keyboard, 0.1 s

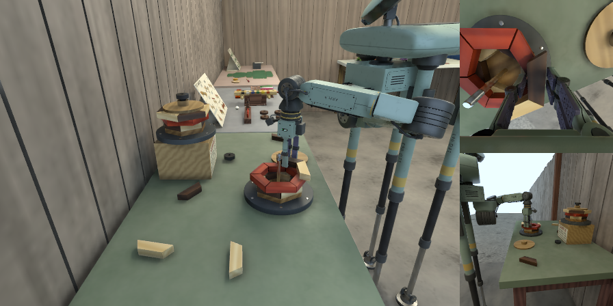R 184 430 871, 0 100 0, 56 0 83, 38. Base. Camera 531, -2 42 91, 100 4 0

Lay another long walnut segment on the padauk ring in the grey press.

> z9
